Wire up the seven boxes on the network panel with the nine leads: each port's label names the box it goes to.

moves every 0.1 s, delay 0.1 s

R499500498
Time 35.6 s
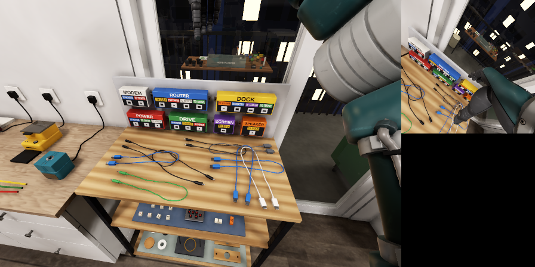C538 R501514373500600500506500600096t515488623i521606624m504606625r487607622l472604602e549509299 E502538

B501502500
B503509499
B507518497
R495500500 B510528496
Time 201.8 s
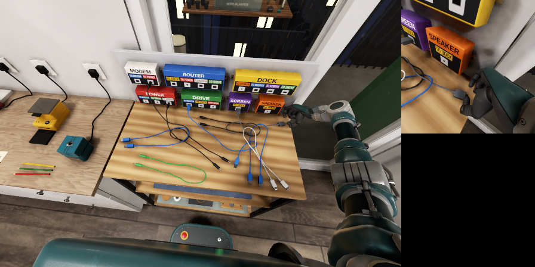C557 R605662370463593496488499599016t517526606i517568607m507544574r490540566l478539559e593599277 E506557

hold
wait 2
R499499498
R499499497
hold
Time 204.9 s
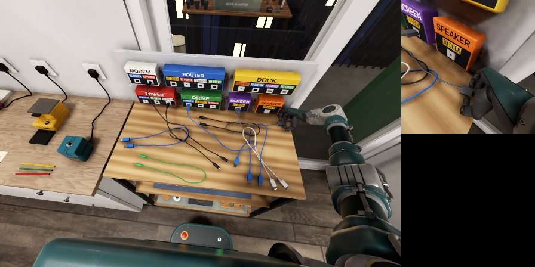C557 R602668369465593495485500599017t517525606i517569608m507544574r490541566l479539560e591601277 E506557

R498502499
R498498498
Rt500500501
hold
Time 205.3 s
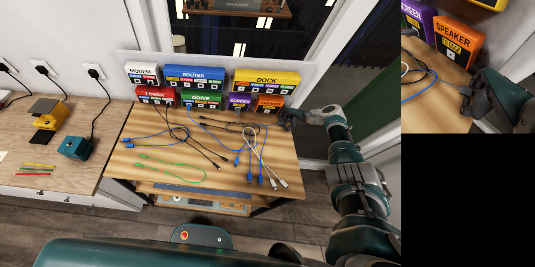C557 R602667369465593495485500599017t517525606i517569607m507544574r490541566l479539560e591601277 E506557

hold
hold
R499499499
Rt500505500i500495500
hold
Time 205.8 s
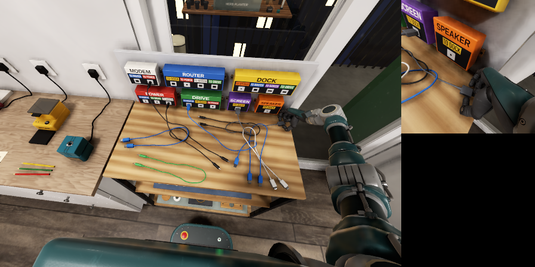C557 R602667369465593495485500599017t517525607i517569608m507544574r490541566l479539560e591601277 E506557

Ri501495500
Ri500495500
Ri500495500
R498500498t500500498i501497498m500500499r500500499l500500499
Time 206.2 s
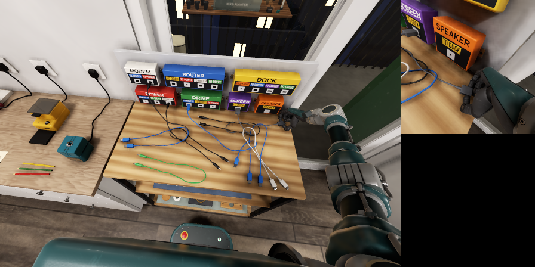C557 R602667370465593495485500599010t517529607i518563608m507544574r490541566l479539560e591601277 E506557

Rt500505497i501495496m500500497r500500497l500500497
Rt501504498i501496498l501500497
R499500499m500500497r500500497
Ri501495499m500500497r500500497l501501498
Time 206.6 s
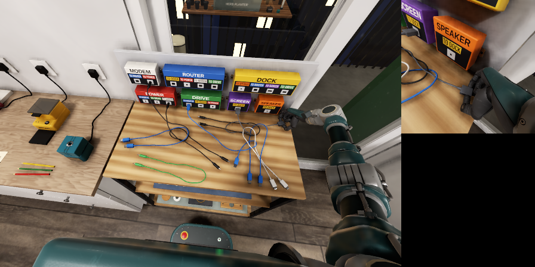C557 R602668369465593495485500599009t518530606i518563607m507544572r490540564l479539557e591601277 E506557

Rt500504499i501494498m500500497r500500497l501500498
Rt500505498i501493497m500500497r500500497l500500498
Rt500506498i501492497m500500497r500500497l500500498
Rt499507497i501491496m500500497l500500498
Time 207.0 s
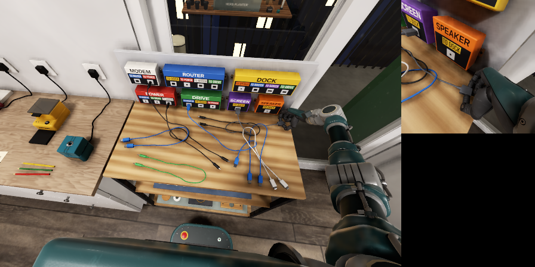C557 R602668370465593495485500599009t518530606i518563608m507544568r490540560l479540554e591601278 E506557

Rt500508496i502490495m500500497r500501497l500501498
R498501498t500510496i502489495m500500497l500501498
Rm500501498
R498496496m500501498r499501499l500501499
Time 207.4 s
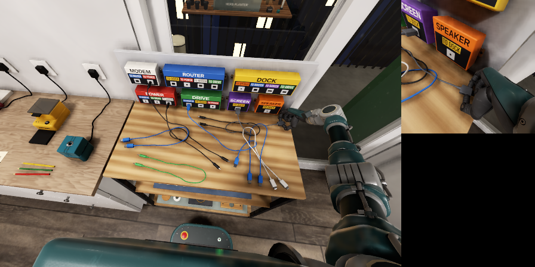C557 R602668370465593495485500599009t518530606i518563608m507544564r490541557l479541552e591601278 E506557

R497489492t500509496
R497483486500504500500t500508496i502491495r500501499
R497482479500509500500t499504498i501494497r500502499
R496484475499514500500
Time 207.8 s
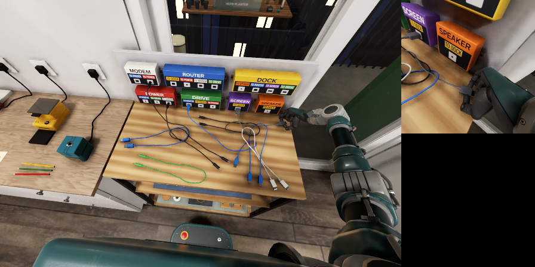C557 R601664366465594496488500599009t518530606i518563608m507545562r490542556l478542551e595603270 E506557

R495488477499517500500t500505498i501493497
R495491479500518500500t500506497i501492496
R495493480500518500500t500507496i501491495
R495493479499518500500t500508496i501490495
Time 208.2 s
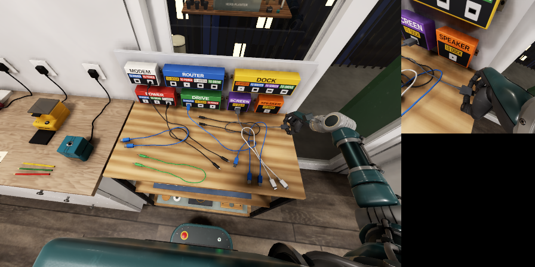C557 R600659357466594505514500599009t518530607i518563608m507545562r490543556l478542551e604605247 E506557

R495494479499518500500t500509495i502489494
R495494479500518500500
R494495478500518500500
R494496478499518500500
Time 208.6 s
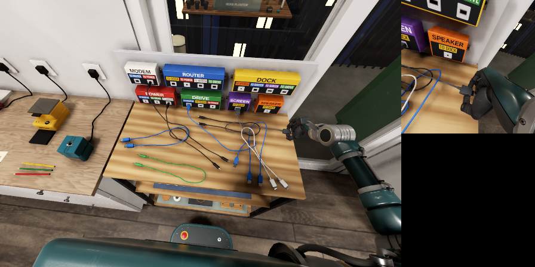C557 R598656348469594514540500592009t518530606i518563608m507545562r490543556l478542551e606604235 E506557

R495497479499518500500
R495497479499518500500
R495497479499518499500
R495498479499518499500
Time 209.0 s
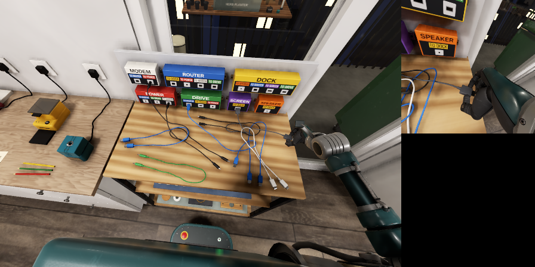C557 R596655339473594521563501577009t518530606i518563608m507545562r490543556l478542551e602609226 E506557

R495498479499518500500
R495499479499518500500
R495500479499518499500e485512488
R494501479499518499500e485512489
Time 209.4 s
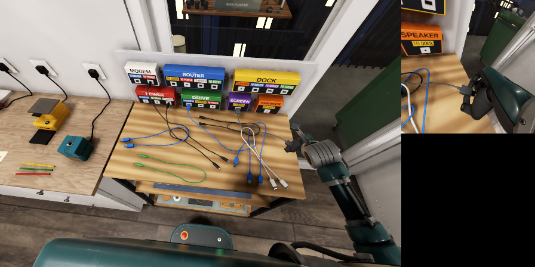C557 R594654331480594526582501557009t518530606i518563608m507545562r490543556l478542551e595615220 E506557

R494502479500518499500
R495504479500518499500
R495505480499518500500
R495508483499517500500t500507497i502490495
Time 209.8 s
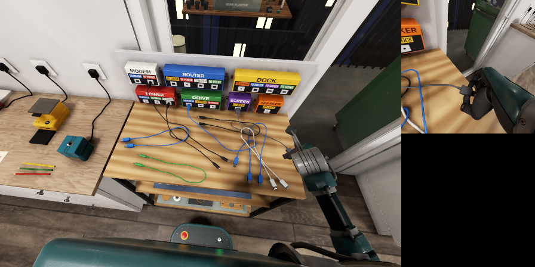C557 R593655323488594530593500536009t518530606i518563608m507545562r490543556l478542551e589620217 E506557

R495511486499516500500t500506497i502491495
R496514490499512500500t500503498i501494497
R498516494499506499500e493504499
R499513497
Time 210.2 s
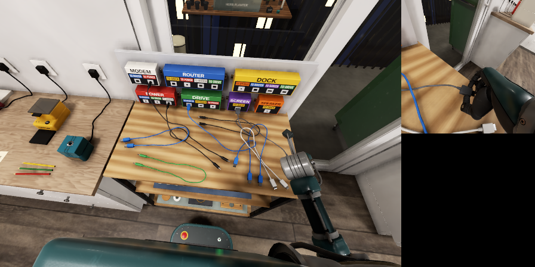C557 R592660317495595532599501514009t518530606i518563608m507545562r490543556l478542551e580625216 E506557

R499506499500500500500
hold
hold
hold
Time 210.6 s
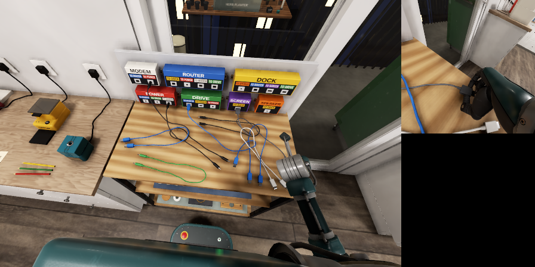C557 R591663317495595531599501512009t518530606i518563608m507545562r490543556l478542551e580625216 E506557

hold
hold
R500500500
R500500501
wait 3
R499500499
R499503499
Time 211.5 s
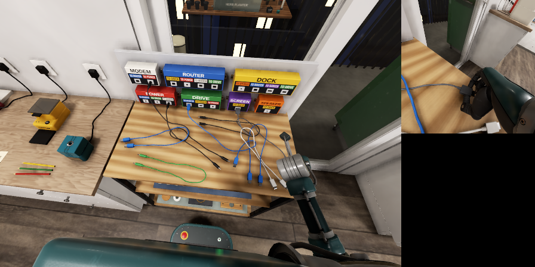C557 R592664317495595531599501512009t518530606i518563608m507545562r490543556l478542551e580626216 E506557

R499505499
R499505499
R499504499
R499504499
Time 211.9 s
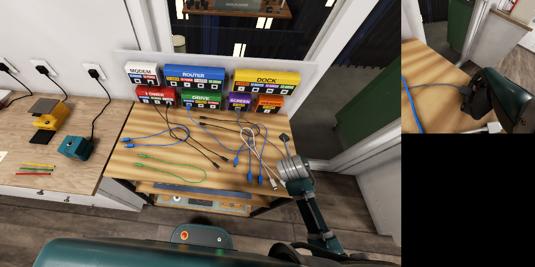C557 R592666317495595531599501512009t518530606i518563608m507545562r490543556l478542551e579626216 E506557

R499504500
R499504500
R499503499
R499499499t499503499
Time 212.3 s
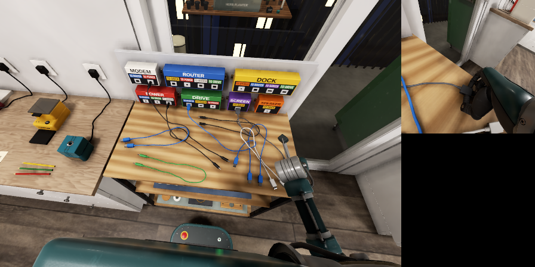C557 R592667317495595531599501512009t518530606i518563608m507545562r490543556l478542551e579626216 E506557

Ri501493497
hold
hold
Rt500504498
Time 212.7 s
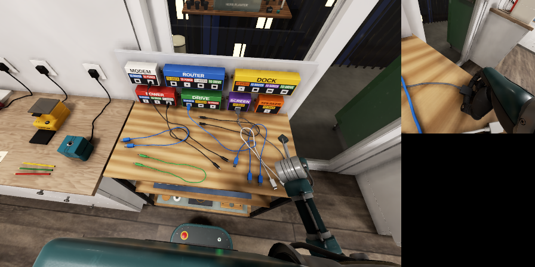C557 R592667317495595531599501512009t517530607i518563608m507545562r490543556l478542551e579626216 E506557

hold
Rt500503498i501495497
Rt500501499i501498499
Rt500499500i500501500
Rt500498500
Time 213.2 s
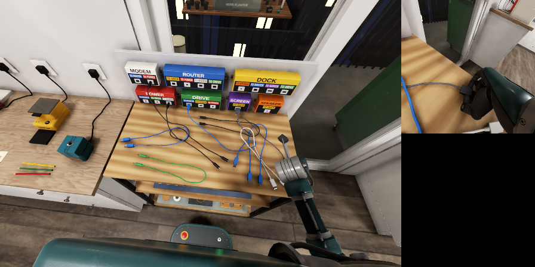C557 R592667317495595531599501512010t518530606i518564608m507545562r490543556l478542551e579626216 E506557

Rt500497500i500502500
Rt500497500i500502500
Rt499495500i499505500m500500501r500499501l500500501
Rt498491501i498510500m500499505r500498504l500499504
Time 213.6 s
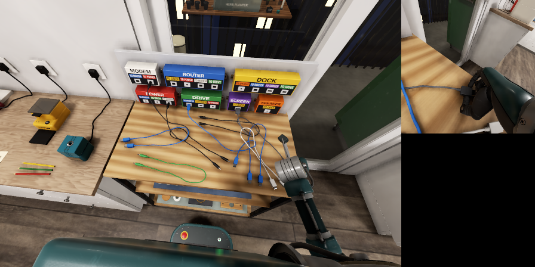C557 R592667317495595531599501512016t517525607i518567608m507545563r490543556l478542551e579626216 E506557

Rm500499506r500499503l500499503
Rt499496500i499506500m500500506r500498506l501498505
Ri499503500m500500506r500500504l500500503
Rt500499499i500502499m500500505r500500504l500500503
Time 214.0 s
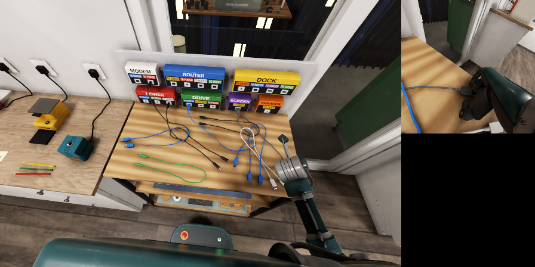C557 R592667317495595531599501512027t516518607i516575608m507544570r490541562l478540557e579626216 E506557

Ri500502500r500500502
Ri500501500m500500502r500500502
Ri500499500l501500501
Rr500499501
R499499499r500499501
R499492498r500499501l500499501
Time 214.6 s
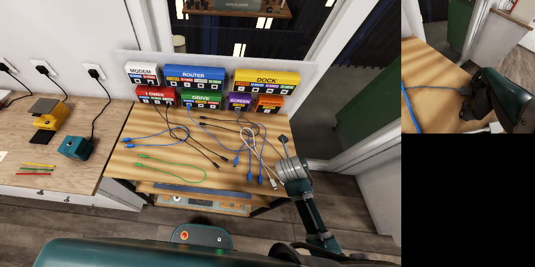C557 R592667317495595531599501512027t516518606i516576607m507544574r490540565l479540559e579626216 E506557

R500484495
R501484492
R501488489
R500493489
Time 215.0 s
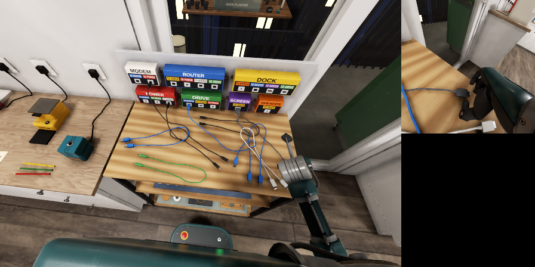C557 R592661314495595531599501512027t516518606i516576607m507544574r490540566l478539559e580625213 E506557

R500497492
R500499496
R499500498
hold
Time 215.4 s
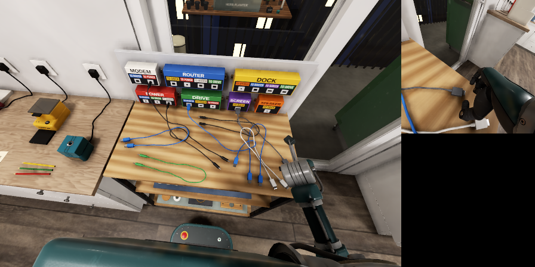C557 R592661312495595531599501512027t516518606i516576607m507544574r490540566l478539559e580624211 E506557

hold
R499490499
R499479499e507497503
R500469500e510496506
R500465500e510496509
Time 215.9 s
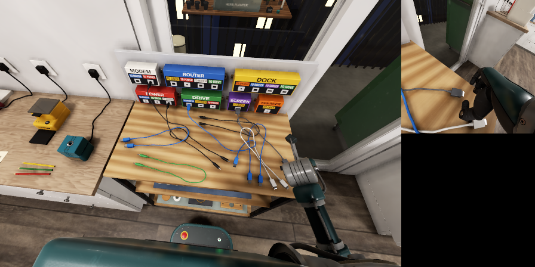C557 R592655312495595531599501512027t516518606i516576607m507544574r490540566l478539559e582623212 E506557

R499470500e508497508
R499478500e506497507
R499489500
hold
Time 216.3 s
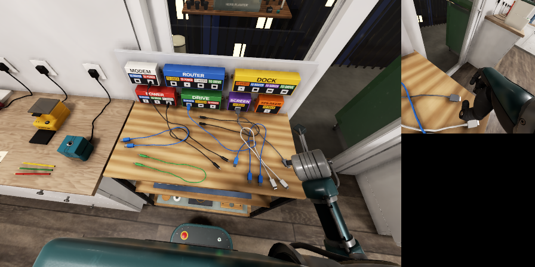C557 R592644312495595531599501512027t516518606i516576607m507544574r490540566l478539559e585622215 E506557

hold
R499499499
hold
B500503501
B501510504
B502522509
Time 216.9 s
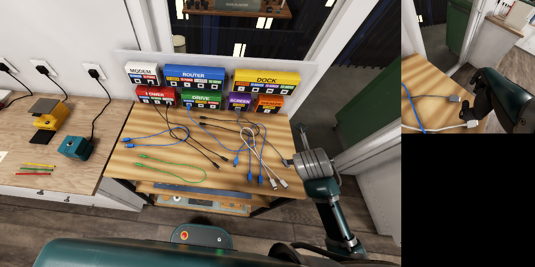C557 R592643312495595531599501512027t516518606i516576607m507544574r490540566l478539559e583622216 E506557

B502534515
R496499501 B502544519
B503552522
B504558525
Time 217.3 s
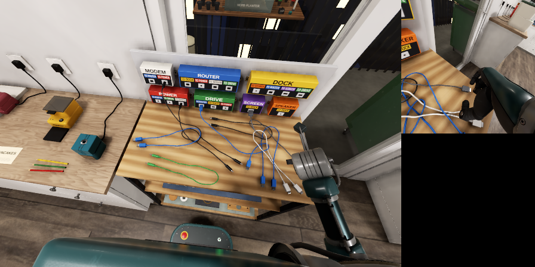C557 R591643312495595531599501512027t516518606i516576607m507544574r490540566l478539559e584622215 E506557

B503563527
B503565528
B503565528
B503564527
